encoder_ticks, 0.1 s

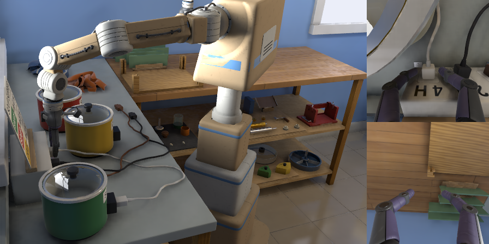R joints 113 47 -126 62 -78 19 54, 450 -510 211, 5 -5 -100, 65 76 0, 58, tips 0 -37 146, 0 37 146. L joints 88 57 -120 55 -60 14 53, 401 586 59, 5 4 -100, -76 65 -1, 44, tips 0 31 146, 0 -30 147. Torso joints 589. Base. Camera -420 1415 738, 36 -82 -45, -90 -43 6
3339,2585,617,2759,1156,2262,2659,58,0,-37,146,0,37,146,3053,2695,688,2674,1370,2204,2649,44,0,31,146,0,-30,147,589,0,0,2048

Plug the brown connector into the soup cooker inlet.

3339,2586,617,2759,1156,2262,2659,58,0,-37,146,0,37,147,3110,2702,699,2713,1309,2185,2658,58,0,38,146,0,-37,147,589,0,0,2048
